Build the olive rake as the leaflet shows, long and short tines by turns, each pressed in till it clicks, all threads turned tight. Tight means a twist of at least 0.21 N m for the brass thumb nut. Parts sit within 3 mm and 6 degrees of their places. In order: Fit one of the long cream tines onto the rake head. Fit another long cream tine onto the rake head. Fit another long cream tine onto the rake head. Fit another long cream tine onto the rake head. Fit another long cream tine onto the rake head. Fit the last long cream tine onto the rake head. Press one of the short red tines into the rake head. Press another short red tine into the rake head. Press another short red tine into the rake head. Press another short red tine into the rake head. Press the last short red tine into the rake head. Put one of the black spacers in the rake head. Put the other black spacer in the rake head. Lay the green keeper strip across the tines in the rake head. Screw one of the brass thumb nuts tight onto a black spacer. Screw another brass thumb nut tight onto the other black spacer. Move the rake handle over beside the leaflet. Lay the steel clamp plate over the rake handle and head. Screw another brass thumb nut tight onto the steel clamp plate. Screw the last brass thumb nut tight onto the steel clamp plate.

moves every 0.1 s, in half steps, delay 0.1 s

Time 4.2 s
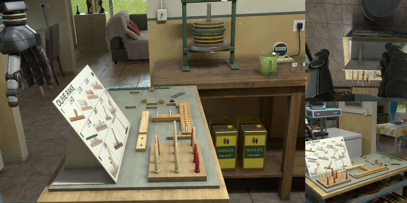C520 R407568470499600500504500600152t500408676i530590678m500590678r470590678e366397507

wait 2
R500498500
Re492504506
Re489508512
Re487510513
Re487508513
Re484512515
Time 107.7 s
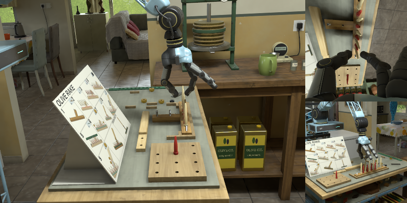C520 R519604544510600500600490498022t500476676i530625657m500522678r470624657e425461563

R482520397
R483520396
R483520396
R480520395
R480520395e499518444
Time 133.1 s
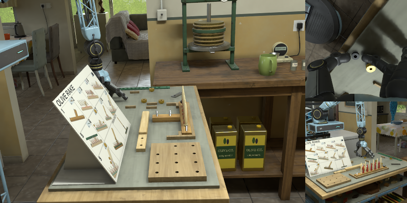C520 R427639624500600500584500555025t500475658i530624657m500523660r470624657e409456615

Rt500503500m500496500
Rt500503500m500496500
Rt500503500m500496500
Rt500504500m500496500
Rt500504500m500496501
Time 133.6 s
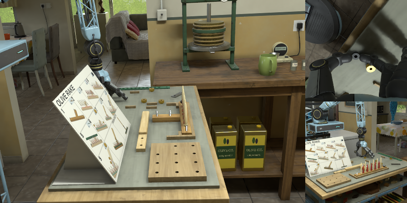C520 R427639624500600500584500555017t500478658i530624657m500518660r470624657e409456615

Rt500500499i500499501m500498499r500499501
Rt500501498i500495504m500496497r500495504
Ri500493506r500493506
Rt500503498i500492506m500495498r500492506
Ri500492506m500496500r500492506
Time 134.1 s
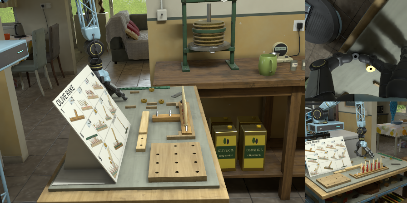C520 R427639624500600500584500555014t500479657i530620661m500516658r470619661e409455615

Rt500503500i500492506r500492506
Ri500492505r500492505
Ri500492505r500492505
R499490498i500492505r500492505
R499474498
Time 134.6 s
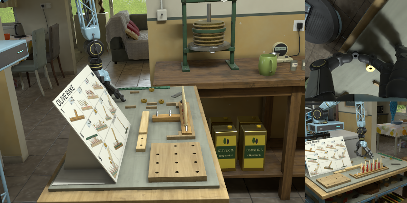C520 R427639624500600501583500555013t500479658i530610668m500516660r470610668e409454614

R500454500t500504499i500494504m500495498r500494504
R505438496i500494503r500494503
R524430476500502500500
R547434453498506501500
R564454433498512501500e496472444
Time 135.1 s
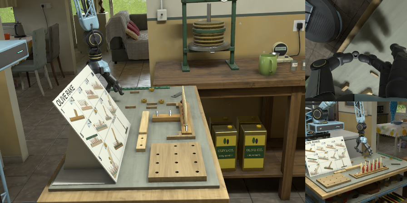C520 R430624621500600500584499554013t500480658i530600673m500516660r470600673e401442606

R574474426500516500500e514490443
R578484425500516500500
R578484422500514500500
R577484420500514500500
R578484422500514500500
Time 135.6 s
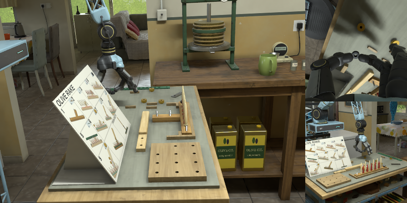C520 R450617601500600500591500542013t500480658i530600673m500516660r470600673e406441590

R577486423500514500500
R577486423499514498500
R577484423499514498500
R577484423500514500500
R577486423500514500500
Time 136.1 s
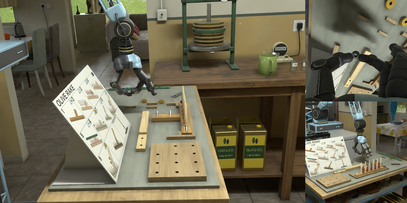C520 R472613580500600500595500530013t500480658i530600673m500516660r470600673e413445577

R577486423500514497500
R577484423500514497500
R576484422500514500500
R578484422500514500500
R578484425499514498500
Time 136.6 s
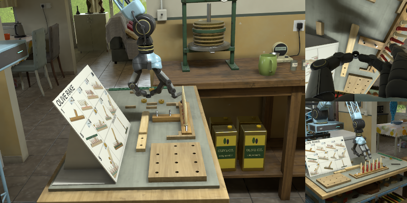C520 R493609559499600500599501517013t500480658i530600673m500516660r470600673e419452566

R577484423499514498500
R577486423502516499500
R577490423502518499500e530548471
R574498426499518498500
R563520442499512498500
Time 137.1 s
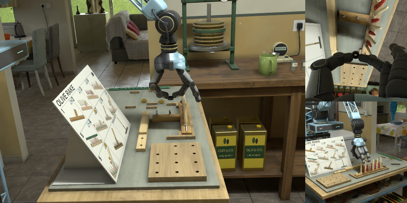C520 R514606538499600501600501502013t500480658i530600673m500516660r470600673e428465558

R551546452
R531570468
R513580487
R503570500
R500550500
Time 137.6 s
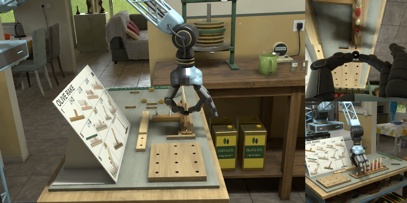C520 R523621529499600501600501498013t500480658i530600673m500516660r470600673e436482553

R499526498
hold
hold
R500500500500502500500
R500500500
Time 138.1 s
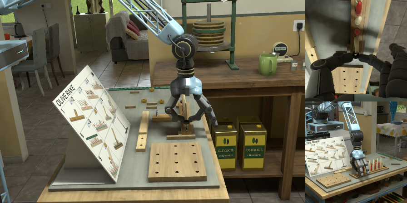C520 R523626529500600500600500498013t500480658i530600673m500516660r470600673e436484553

R500500500500500500500
hold
R500506500494500502500
R499512498490500503500
R500514503492500503500
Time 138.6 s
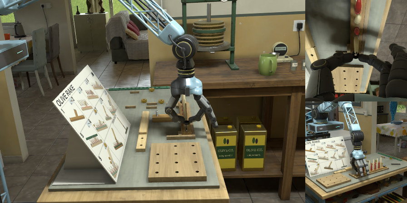C520 R523627529499600497600501497013t500480658i530600673m500516660r470600673e437485555

R498512501
R499514498
R500518500
R501522502
R500522500
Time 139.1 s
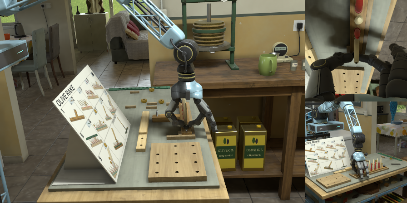C520 R523632529498600496600502497013t500480658i530600673m500516660r470600673e439489556

R499514498
hold
R500500500
hold
Rt500503498m500496498
Rt500501499m500499499
Rt500499500m500501500
hold
Rt500498500m500501500
Rt500498500m500502500
Rt500496500i500511494m500505500r500511494
Rt500493500i500515491m500508500r500518489
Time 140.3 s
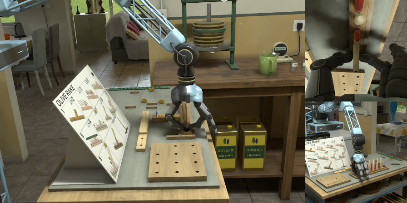C520 R523634529498600496600502497016t500478658i530600673m500517660r470600673e439490556

Ri500516490m500509500r500519488
Ri500513491m500506500r500515490
Ri500510493r500509493
Ri500508494r500505496
Rt500499500i500505496r500503498
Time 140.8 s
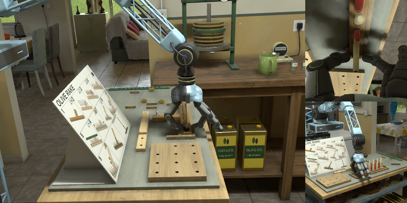C520 R523634529498600496600502497031t500472658i530621660m500526660r470622659e439490556

hold
hold
Ri500501499
Rr500502498
hold
R500494500t500499500m500502500
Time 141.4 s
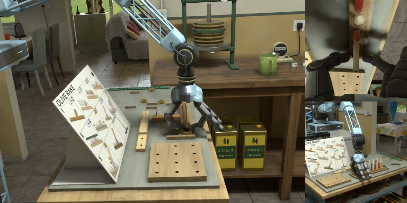C520 R523634529498600496600502497032t500471658i530625657m500526660r470623659e439490556

R500474500t500497500m500503500
R500448500
R498420501
R495404509
R489406532500502500500
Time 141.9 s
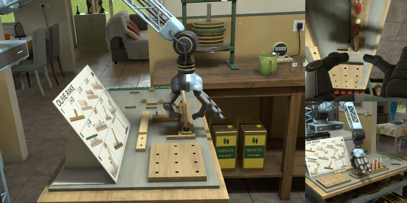C520 R523618530498600495600501497037t500469658i530625657m500529660r470623659e435479557

R484422557500506500500
R475454581501522502500
R471482595501536502500
R470500601501538502500
R470502603501534502500
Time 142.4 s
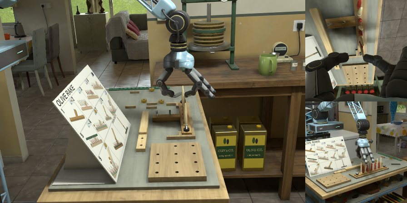C520 R517607551498600496597501475037t500469658i530625657m500529660r470623659e428466572

R468504605501530502500e483484575
R468504605502530499500e481484576
R468504605502530499500
R469504602500530500500
R469504602501530502500
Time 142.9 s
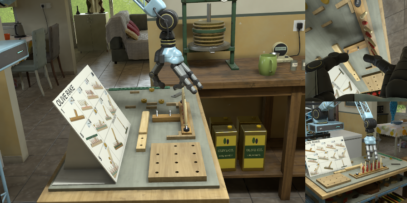C520 R508608579498600498585501448037t500469658i530625657m500529660r470623659e423462592

R468504605503530500500
R468502605502528499500
R468502605500528500500
R468504605500530500500
R468504605502530499500
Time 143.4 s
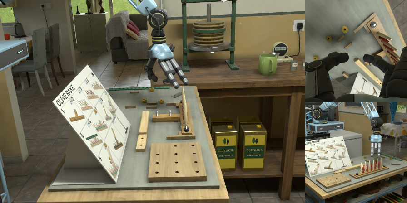C520 R499609607498600499567500426037t500468658i530625657m500529660r470623659e416460610

R467502603502530499500
R467502603502530499500
R468506605500530500500
R468504605501530502500
R467502603502530499500
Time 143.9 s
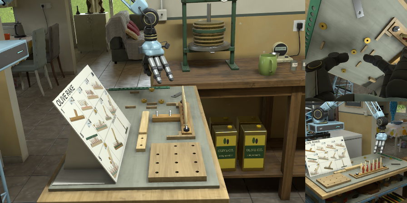C520 R490610636498600500543500410037t500468658i530625657m500529660r470623659e406462627

R469502602502530499500e460516568
R467504603500528500500
R468506605500530500500
R467504603502534499500
R469508599502534499500
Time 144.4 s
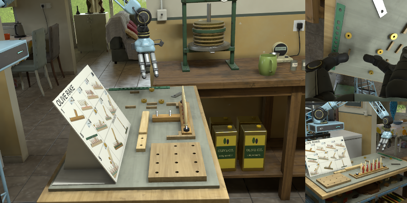C520 R482611663499600500514500401037t500468658i530625657m500529660r470623659e395467645

R473520588500528500500
R479536573500522500500
R486556550
R489568532502504499500
R494564515
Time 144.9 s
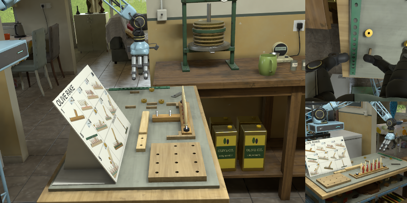C520 R476623681500600500497500400038t500468658i530625657m500529660r470623659e391478656

R499546506
R500524500
hold
hold
hold
hold
